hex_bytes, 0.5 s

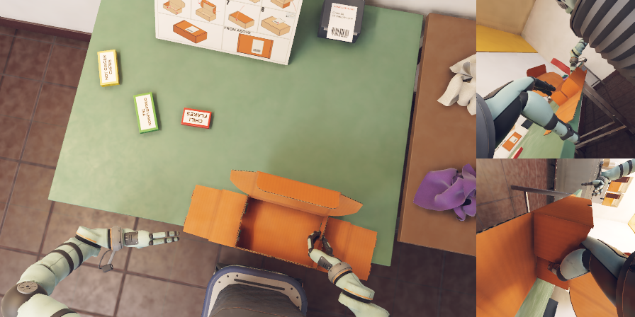R 232 1344 20, 19 62 76, -97 0 24, 0, tips 13 38 101, 17 47 104, 3 48 104. L -210 1325 15, 66 75 7, -74 66 -8, 81, tips 13 11 103, 18 -90 104, 3 -89 105. Base. Camera 2160, 0 98 18, 100 0 0

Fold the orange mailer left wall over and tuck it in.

8018027FB800800800FFF8008008008008008008008008008B8B85B049E353D555000800800800800800800800800800800800800
